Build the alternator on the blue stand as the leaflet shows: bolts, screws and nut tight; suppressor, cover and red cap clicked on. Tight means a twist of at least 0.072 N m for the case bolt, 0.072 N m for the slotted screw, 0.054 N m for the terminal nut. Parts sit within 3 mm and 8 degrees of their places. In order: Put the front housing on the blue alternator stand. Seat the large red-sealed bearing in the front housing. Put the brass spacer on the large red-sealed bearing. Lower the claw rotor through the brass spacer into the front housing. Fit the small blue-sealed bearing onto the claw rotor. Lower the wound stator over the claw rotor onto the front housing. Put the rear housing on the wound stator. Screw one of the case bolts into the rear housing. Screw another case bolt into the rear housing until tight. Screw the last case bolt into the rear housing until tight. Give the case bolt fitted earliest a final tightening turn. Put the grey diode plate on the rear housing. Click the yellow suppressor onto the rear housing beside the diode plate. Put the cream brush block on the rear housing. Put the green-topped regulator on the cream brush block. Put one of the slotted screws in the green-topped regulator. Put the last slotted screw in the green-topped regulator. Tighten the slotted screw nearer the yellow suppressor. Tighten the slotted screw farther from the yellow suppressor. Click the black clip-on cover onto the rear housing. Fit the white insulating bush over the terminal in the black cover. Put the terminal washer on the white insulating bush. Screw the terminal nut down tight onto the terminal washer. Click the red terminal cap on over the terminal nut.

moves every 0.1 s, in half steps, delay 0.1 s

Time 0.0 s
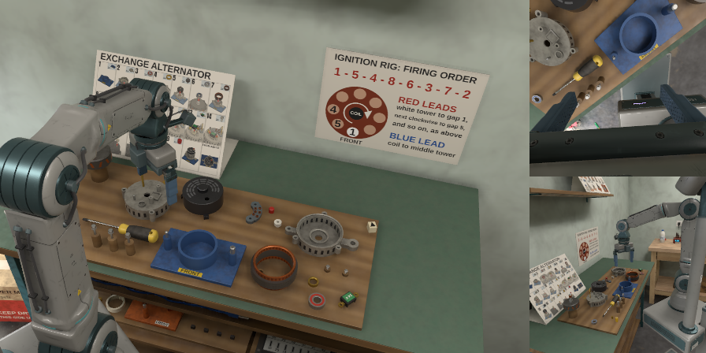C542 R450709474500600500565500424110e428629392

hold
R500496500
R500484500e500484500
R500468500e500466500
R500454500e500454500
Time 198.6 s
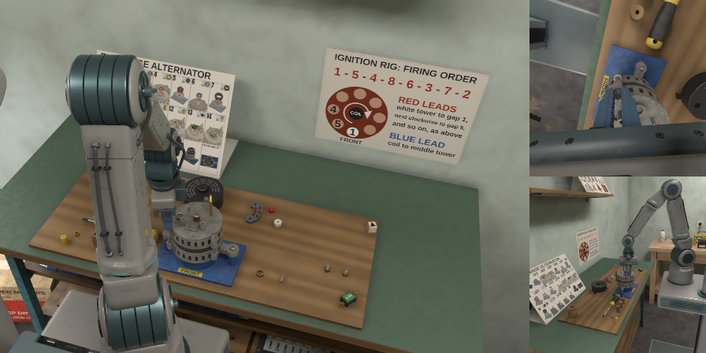C542 R455732467500600500493500600009e452606411

R500500500500610500500
R500500500500614500500
R500500502500614500500
R500500502500614500500
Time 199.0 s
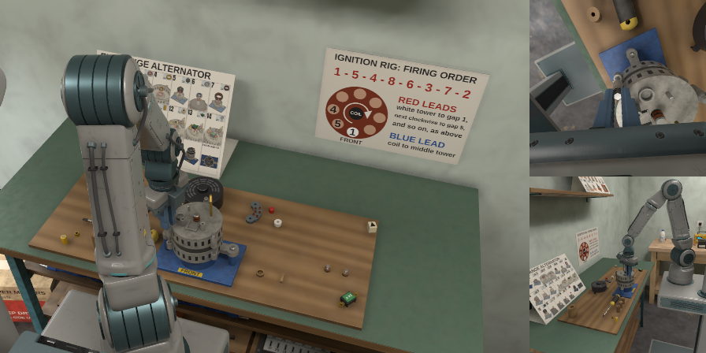C542 R455732467500600500564500577009e450606411

R500500502500614500500e482502500
R502498501500614500500
R502498501502614500500
R502498501502614500500
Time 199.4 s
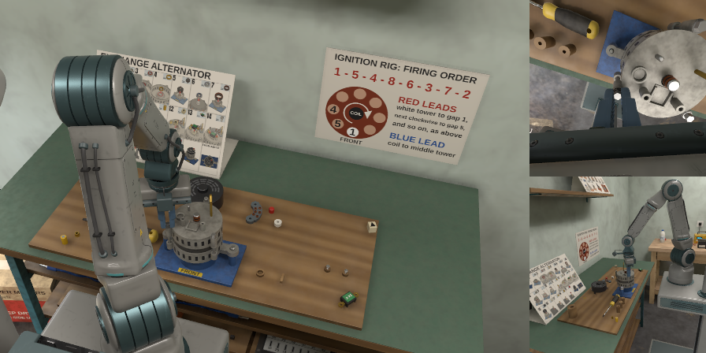C542 R455732467500600500600500507009e447606411

R502498501500614500500
R502498501500614500500
R502498501500614500500
R502498501502614500500e476502502
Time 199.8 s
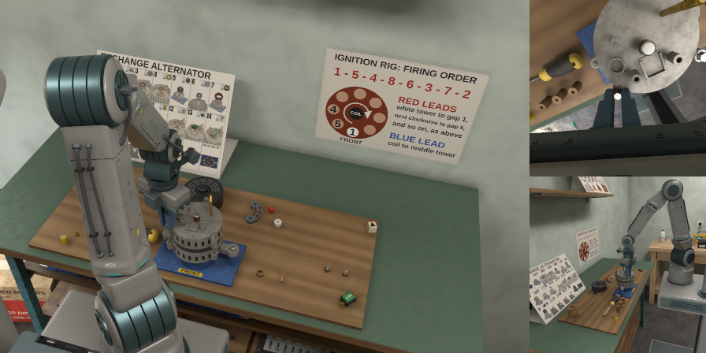C542 R455732467500600500573500432009e445607411

R502498501501614498500
R502498501500614498500
R502498501500616500500
R504498501502616500500
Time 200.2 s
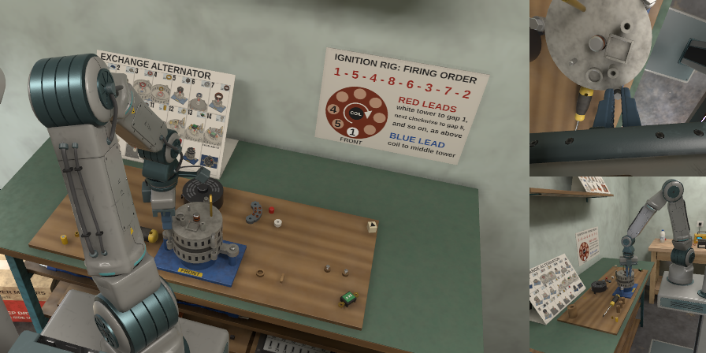C542 R455732467500600500501500400009e439607412

R504498501502614500500
R504498501502614500500
R504498501501614498500
R504498499500614498500e445518503
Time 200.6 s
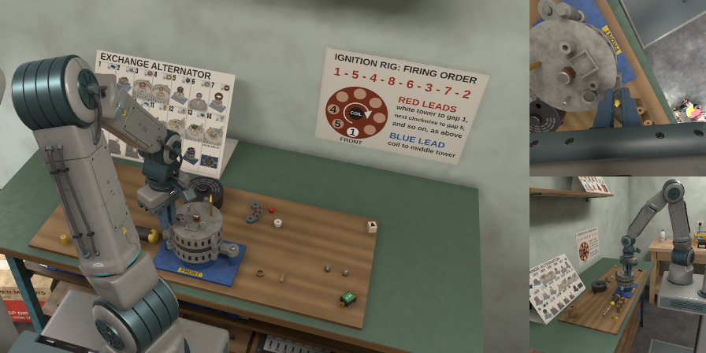C542 R455732467499600500428500431009e434609412

R504498499500614498500
R502498500502614500500
R502498500502614500500
R502498500500606498500e423538513
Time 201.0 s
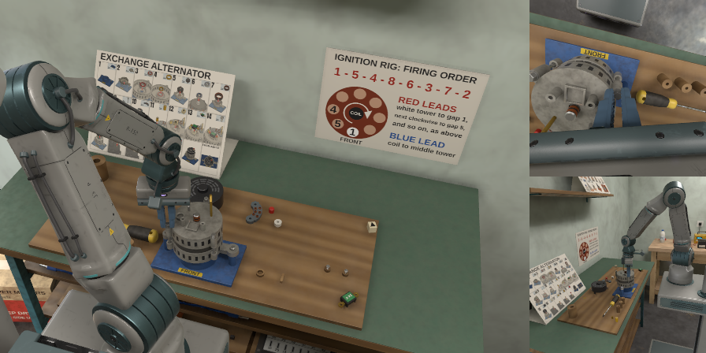C542 R455732467499600501400499505009e423613413

R502496500500568498500
R502496500500528498500e468518506
hold
hold
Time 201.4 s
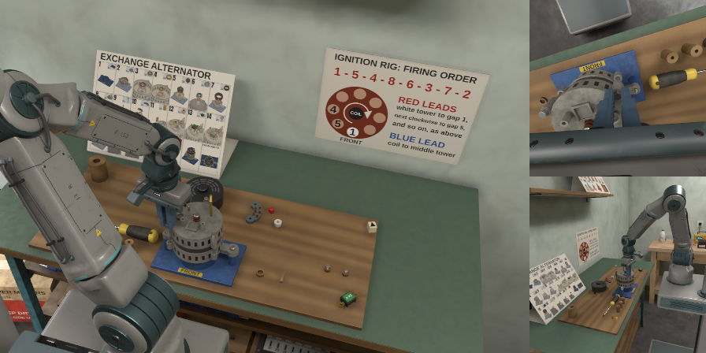C542 R455733467500600500411500545009e412618415

R502496500500498500510
hold
R502498500500500500500
hold
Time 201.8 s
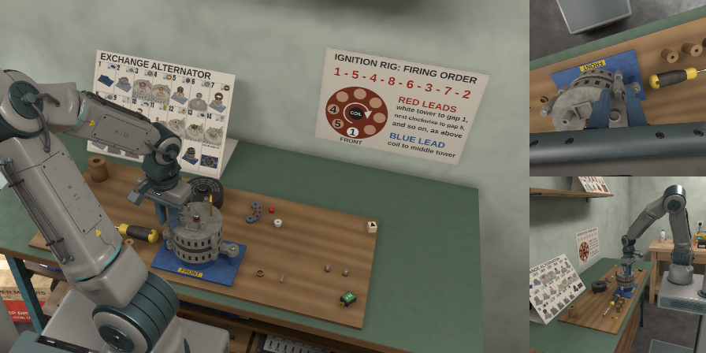C542 R455732467500600500410500544019e412618414

R500502500500492500500
R500500500500456500500
R502500500500414500500
R502500500500392500500
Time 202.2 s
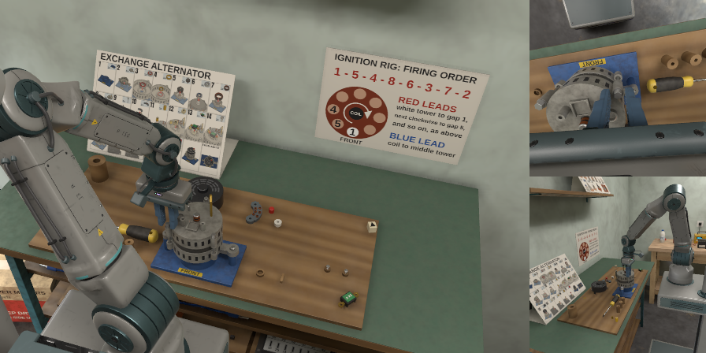C542 R455732467500600500403500526019e414617414

R500500500500388500500
R498498500498388500500
R500498500498388499500
R502500500500388500500
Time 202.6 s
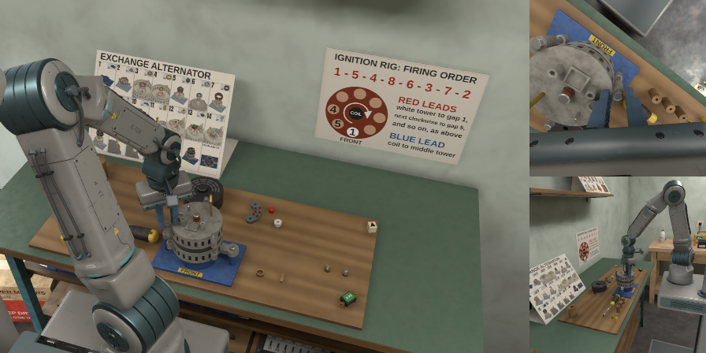C542 R455732467500600500414500448019e427611413

R500500500500388500500
R500500500500388500500
R500500500500388500500
R500500498498388500500
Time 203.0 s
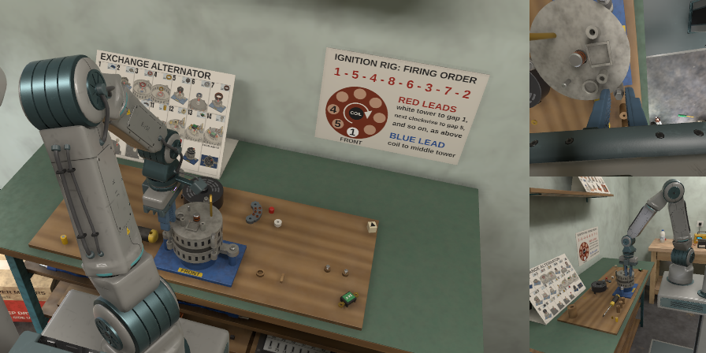C542 R455732467500600501478501402019e436608412

R500500500498386500500
R500500500500386500500
R500500500500388500500
R500500498500388500500e512498499
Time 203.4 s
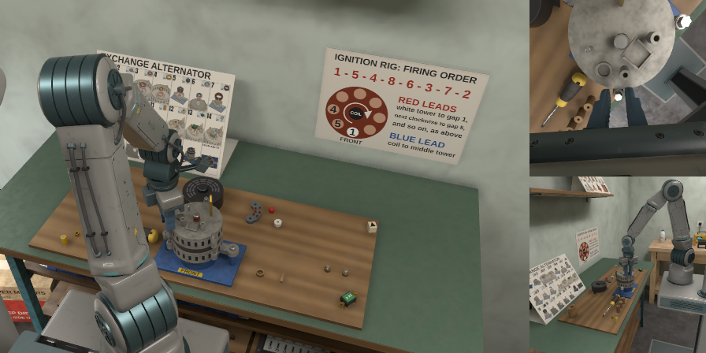C542 R455732467500600501556501417019e443607411

R500500500498388500500
R500500500498388500500
R502500500500388500500
R500500500500388500500
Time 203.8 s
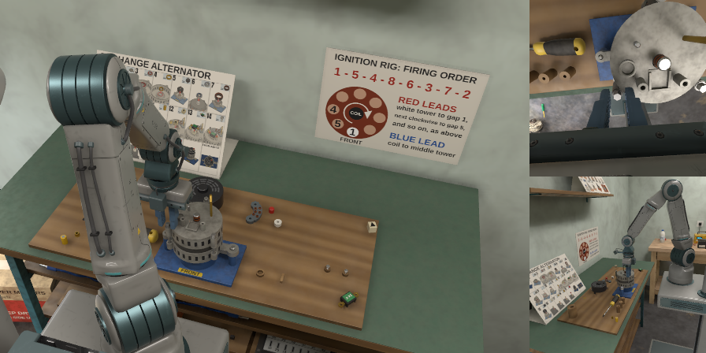C542 R455732467500600500598500482019e445606412

R500500500500386500500
R500500500500386500500
R500500500500388500500
R500500500500388500500
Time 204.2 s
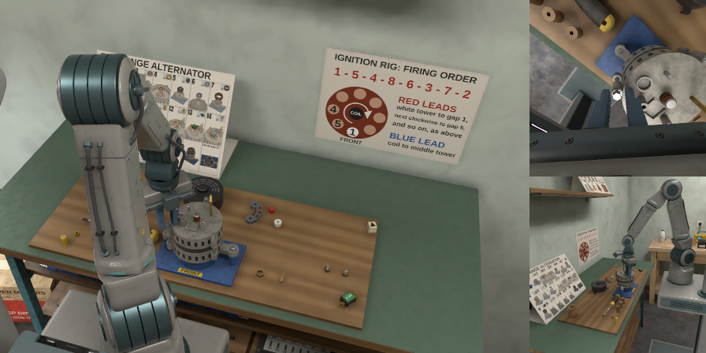C542 R455732467500600500581500559019e449606411

R500500500500388500500
R500500500500388500500
R500498500500394500500e502500500
R500498500500432500500
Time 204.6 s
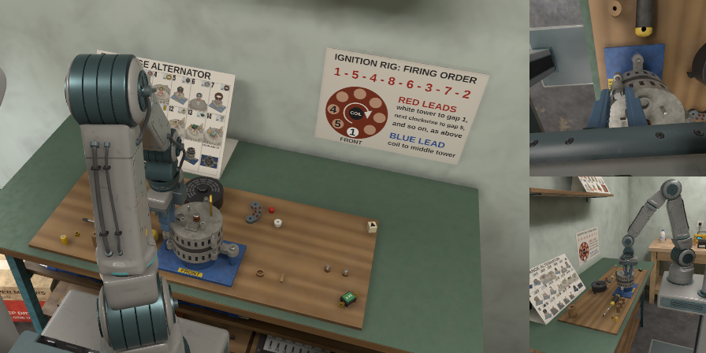C542 R455732467500600500514500599019e451606411

R500500500500472500500
hold
R500500500500500500481
hold
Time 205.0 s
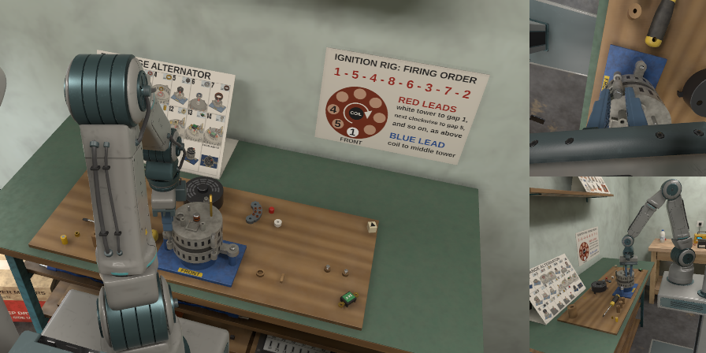C542 R456732467500600500493500600018e451606411

hold
hold
R500500500500508500500
R500500500500546500500
R500500500500586500500
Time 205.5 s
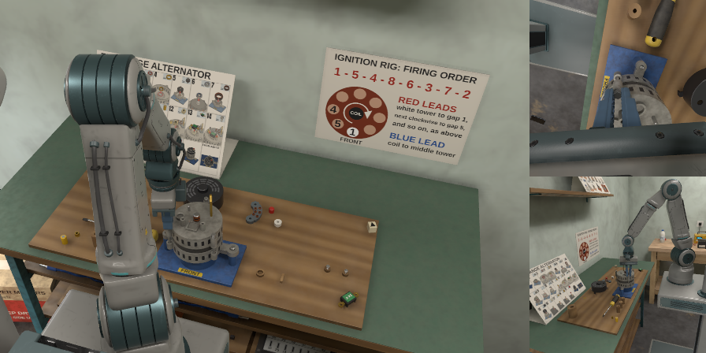C542 R456732467500600500495500600009e451606411

R500500500500608500500
R500500500500614500500
R500500502500614500500
R500500502500614500500
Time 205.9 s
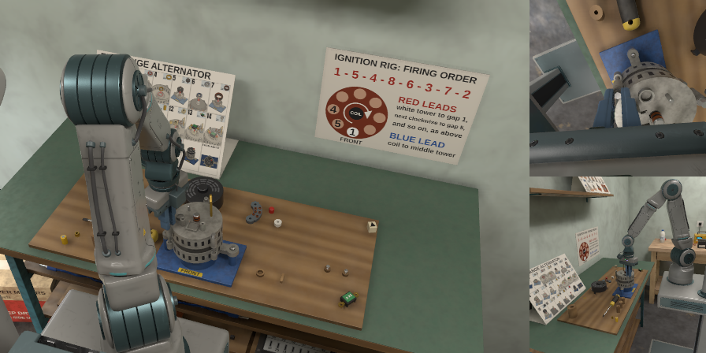C542 R455732467500600500560500580009e450606411

R500500502500614500500
R500500502500614500500
R500500502502614500500
R501500504502612500500e480502501
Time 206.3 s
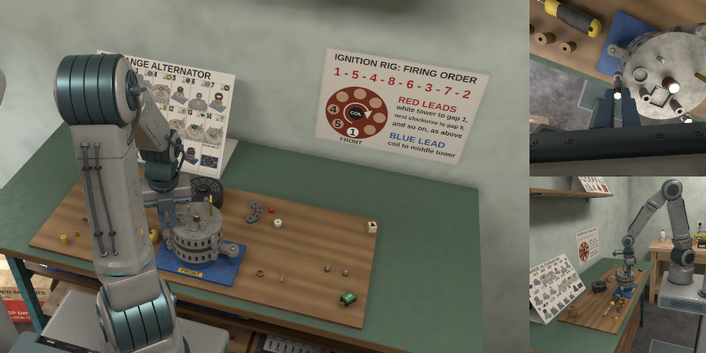C542 R455732467500600500599500512009e448606411

R503500503500612500500
R503500503500614500500
R503500503500614500500
R503500503501614498500
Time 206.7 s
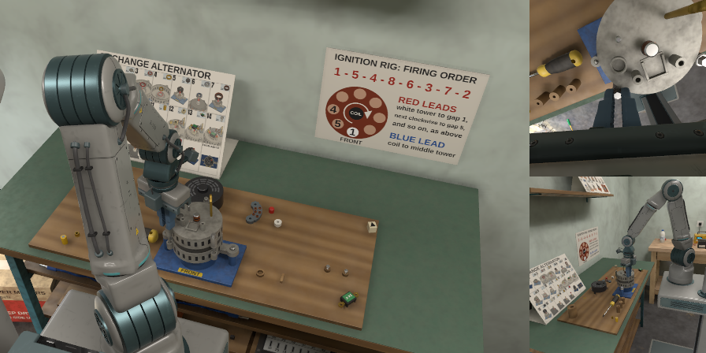C542 R455732467499600500577500436009e444606412

R504500501501614498500
R504500501502610500500
R504500501502584500500
R504500501500556500500e480506501
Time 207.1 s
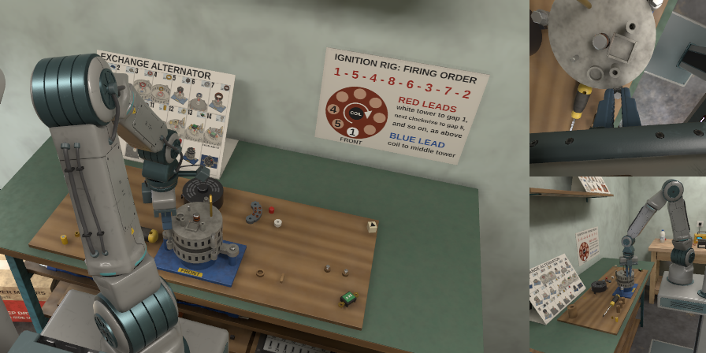C542 R455732467500600500508500400009e440607412

R504498501500542498500
R502500500500488500500
hold
hold
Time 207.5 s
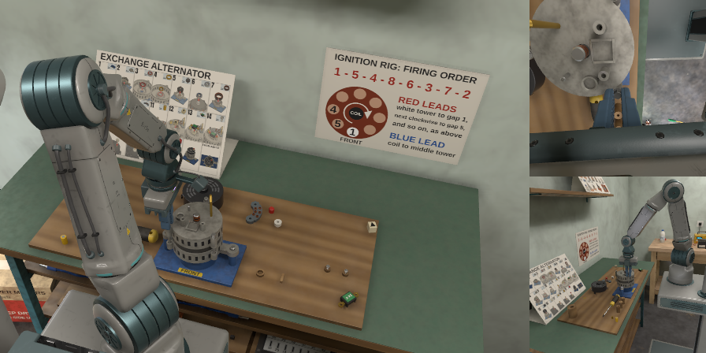C542 R455732467500600500485500401009e437608412

hold
hold
R502500500500508498500
R502500500500516498500
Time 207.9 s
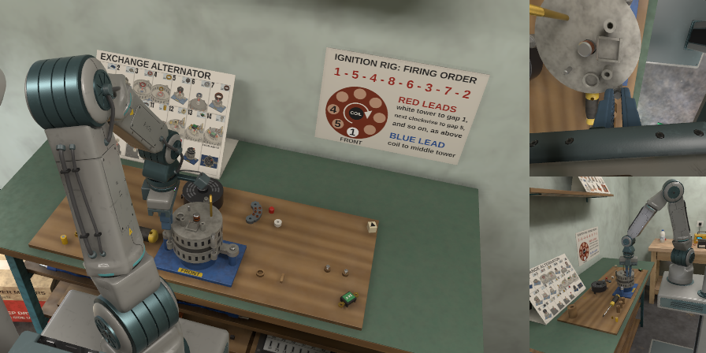C542 R455732467499600500492500400009e438608412

R502500500500520500500
R502500500500518500500
R502500500500512500500
hold
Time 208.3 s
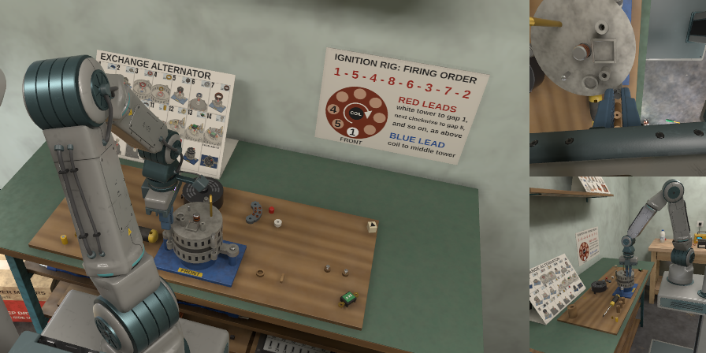C542 R455732467499600500480500402009e437608412

hold
R500500500500500500510
hold
hold
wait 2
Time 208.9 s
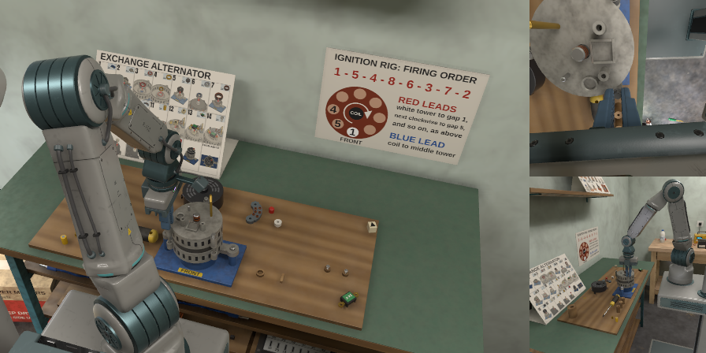C542 R455732467499600500479500402009e437608412

hold
R502498500
R502490500
R502482500500500498500
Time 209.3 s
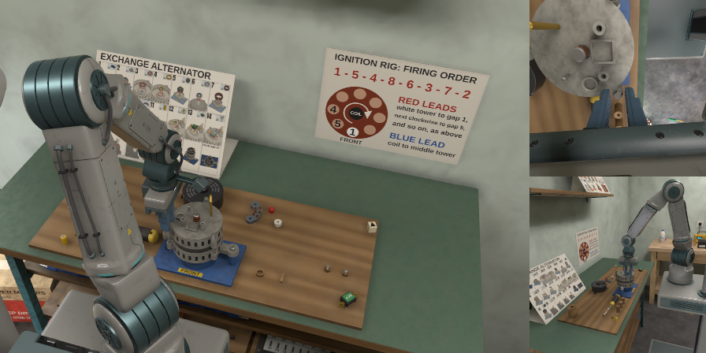C542 R455732467499600500479500402019e437608412

R504472499500492498500
R508468498500478500500
R519476493500452500500
R529490491500428500503
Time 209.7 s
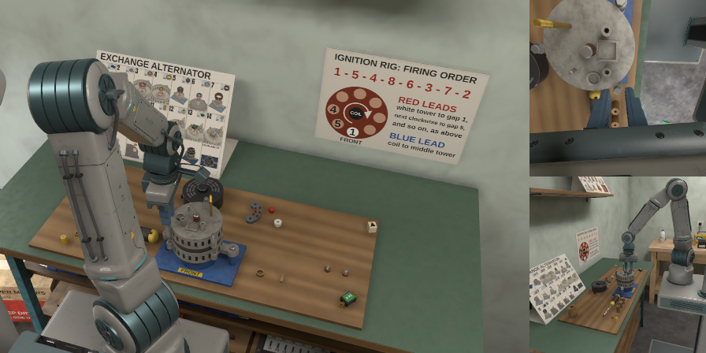C542 R456727467500600500489500401019e441606407

R535498491500414500500
R537500491500408500500
R538500489500406500500
R538500489500404500500
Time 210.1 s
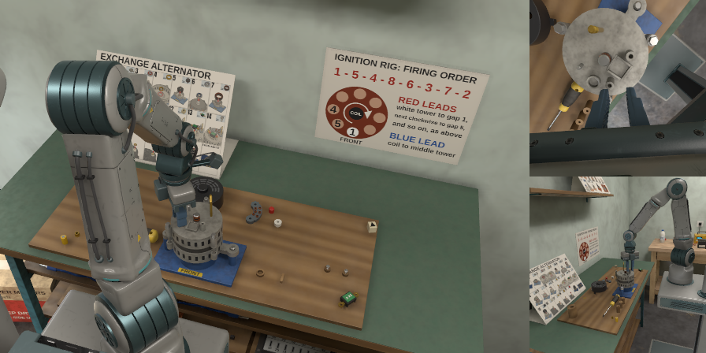C542 R463726465500600501549501413022e448605405

R538500489500404500500
R538500489500404500500
R538500489500404498500
R538500489500406498500
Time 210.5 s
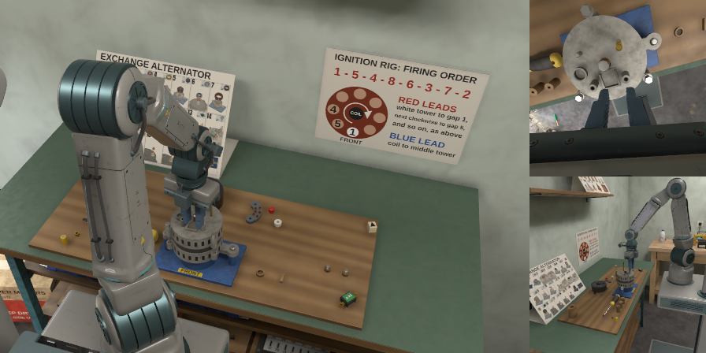C542 R472726463499600501593501463022e452604404

R536500489500410500500
R534500490500416500500
R529500493500426500500
R523504494500440498500
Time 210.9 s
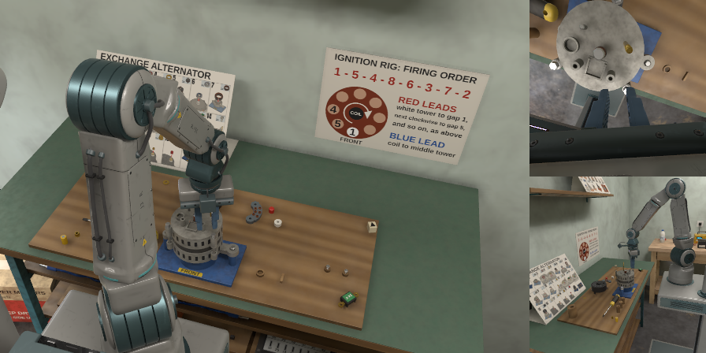C542 R479726461499600501597501525022e455604404

R516518496500458498500
R509530496500474500500e491506537
R506530499500488500500
R502522500500496500478
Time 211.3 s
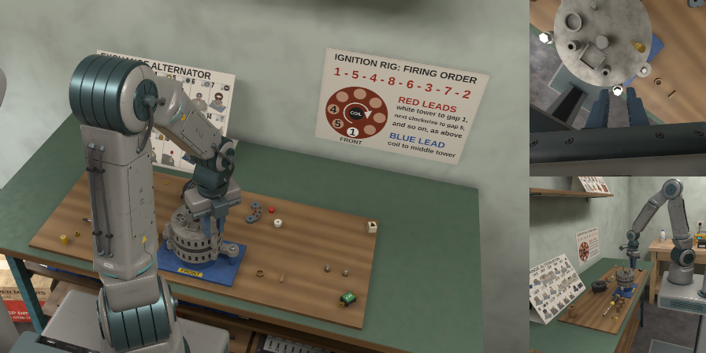C542 R482730460499600501587501550022e455605408

hold
R502504500
hold
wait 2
R502504500500544500500
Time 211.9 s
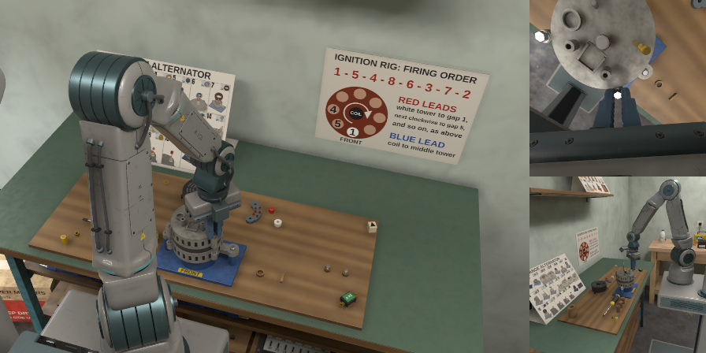C542 R482732460499600501586500551009e454606411

R502504500498588500500
R502504500498610500500
R502504500498612500500
R502504501500614500500
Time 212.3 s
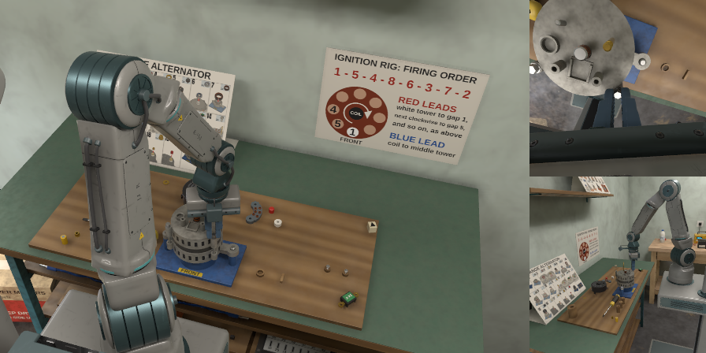C542 R482732460499600500600501505009e452606412

R502504501500614500500e473506515
R502504501500614500500
R502504501498614500500
R502504501498614500500
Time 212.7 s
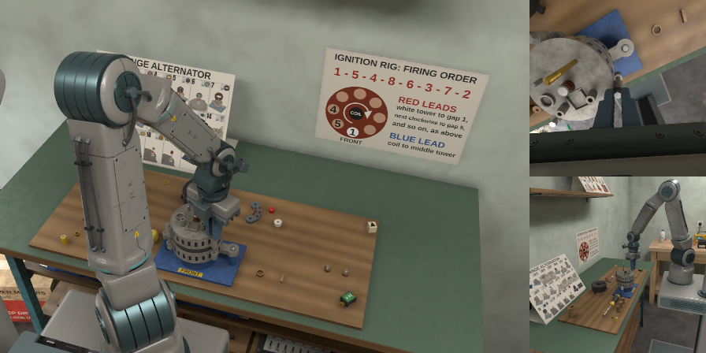C542 R482732460499600501573502432009e447607414

R502502500500608500500e462512520
R500500500500482500500
hold
hold
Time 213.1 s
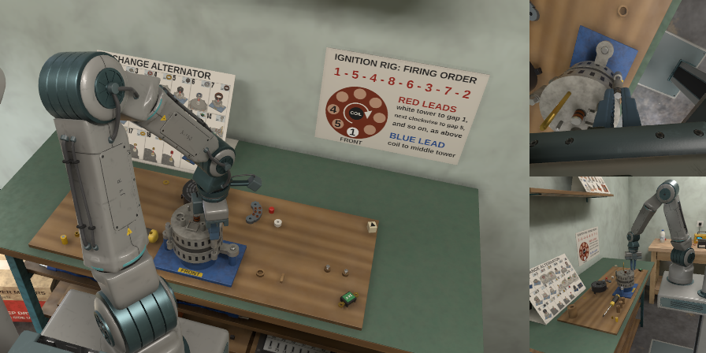C542 R482732460499600500534501406009e443608416

hold
hold
R502500501500508500500
R502500501500518500500
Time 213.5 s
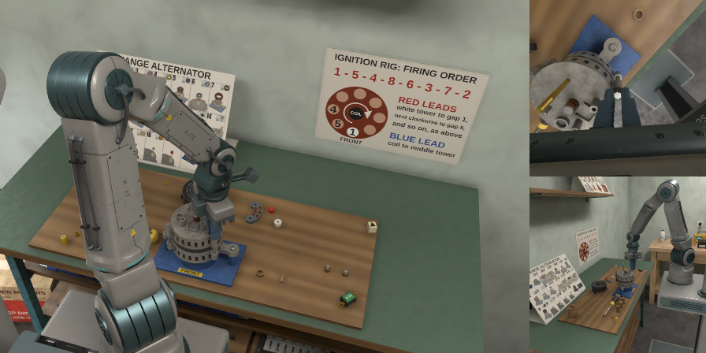C542 R482732460498600500548501412009e445607415

R502500500500520500500
R500500500500518500500
R500500500500512500500
hold
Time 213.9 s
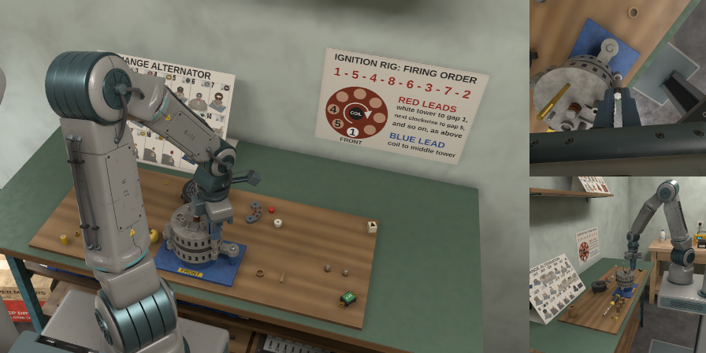C542 R482732460498600500538501408009e444608416

hold
R500500500500502500510
hold
hold
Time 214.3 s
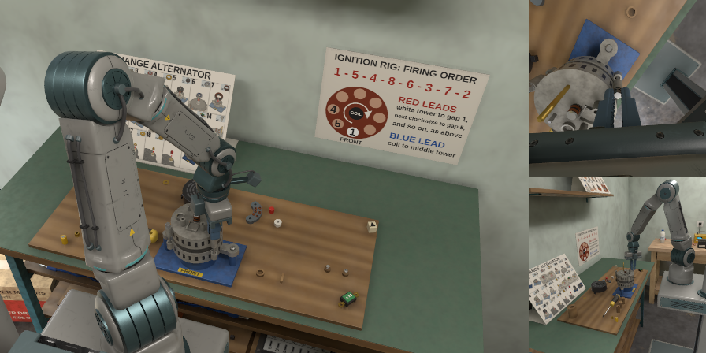C542 R482732460498600500536501407009e444608416

hold
R500498500
R502484500501500498500
R502466500
R500446500
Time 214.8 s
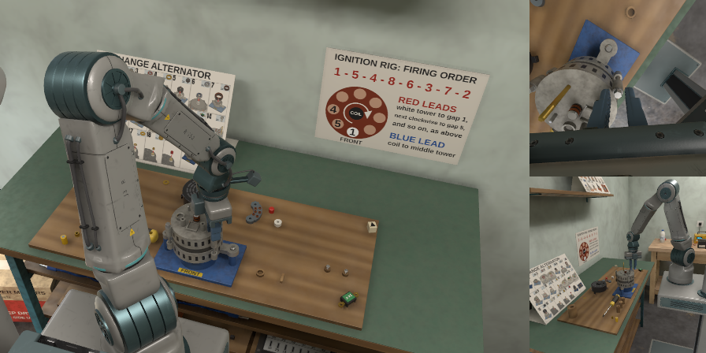C542 R482731460499600500535501406019e444607415

R500436502500500498500
R505432511500502498500
R510438522500508500500
R521464542498516500500
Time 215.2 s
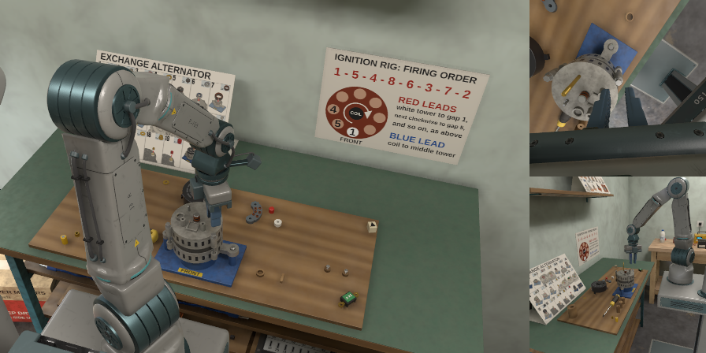C542 R482718461500600501535501406019e451603401

R527494561498520500500
R531530577500524498500e441542630
R536556580500526500540e469552633
R539572575500526502540e485562633
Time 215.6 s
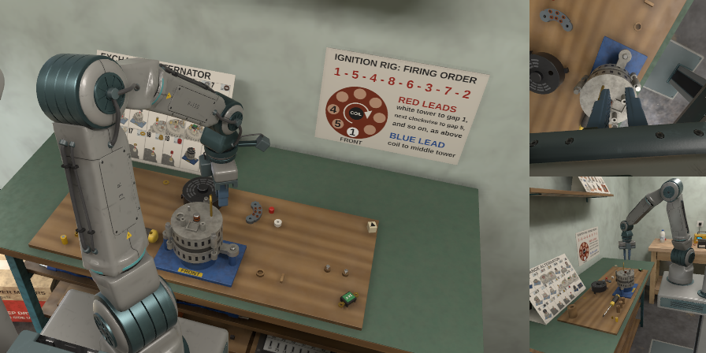C542 R487716473500600500522500403019e442608415

R535578576500524500540e495568625
R533580574502524500537e507570612
R534580572502524500500
R535580574502524500500
